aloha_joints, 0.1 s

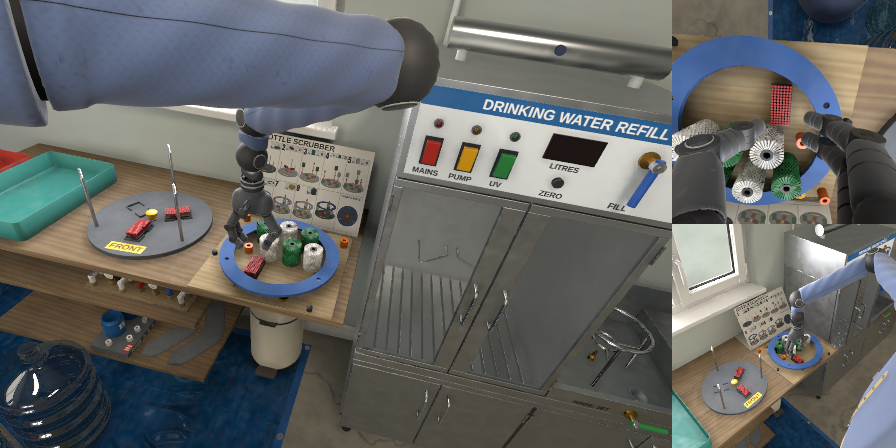R joints 85 59 -114 102 -63 -8 54, 667 -446 106, 0 0 -100, 21 98 0, 49, tips 0 -37 176, 15 35 178, -15 35 178. Torso joints 898. Base. Camera -155 -596 760, 82 -8 -57, -1 -99 11
[1.492, 1.026, -1.998, 1.783, -1.096, -0.143, 0.947, 0.32, 0.000, -0.037, 0.176, 0.015, 0.035, 0.178, -0.015, 0.035, 0.178, 0.898, 0.000, 0.000, 0.000]

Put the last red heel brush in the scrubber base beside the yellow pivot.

[1.465, 1.031, -2.005, 1.769, -1.073, -0.154, 0.908, 0.33, 0.000, -0.036, 0.176, 0.015, 0.035, 0.178, -0.015, 0.035, 0.178, 0.898, 0.000, 0.000, 0.000]
